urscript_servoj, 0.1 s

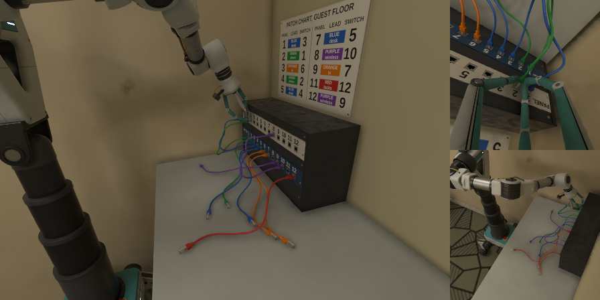R joints 99 0 -122 81 77 -48 0, 705 158 1014, 42 16 -89, -6 99 15, 6, tips 0 -21 198, 6 1 200, -2 1 200. Torso joints 481. Base. Camera 395 -685 1262, 22 89 -40, 96 -27 -6
servoj([1.7351, 0.0086, -2.1347, 1.4214, 1.3355, -0.8299, 0.0019])
rq_move(246)
set_thumb([0.000, -0.021, 0.198])
set_index([0.006, 0.001, 0.200])
set_middle([-0.002, 0.001, 0.200])
set_torso([0.481])
set_base([0.000, 0.000, 0.0000])

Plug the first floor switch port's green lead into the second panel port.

servoj([1.7349, -0.0038, -2.1481, 1.4172, 1.2857, -0.8354, 0.0645])
rq_move(228)
set_thumb([0.000, -0.009, 0.195])
set_index([-0.016, -0.009, 0.190])
set_middle([0.016, -0.010, 0.191])
set_base([0.000, 0.000, 0.0001])
